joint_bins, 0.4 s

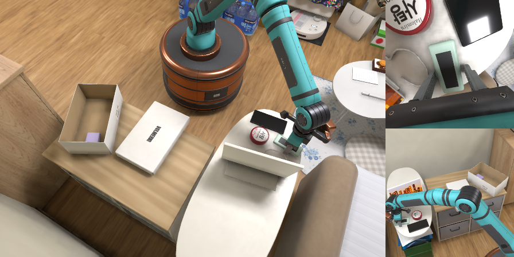R joints -52 35 83 0 62 -30, 607 702 654, 0 0 -100, -99 14 0, 61. Camera 1209 577 1580, -45 -24 -86, -48 88 0

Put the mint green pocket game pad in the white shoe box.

128 128 128 128 128 128 50
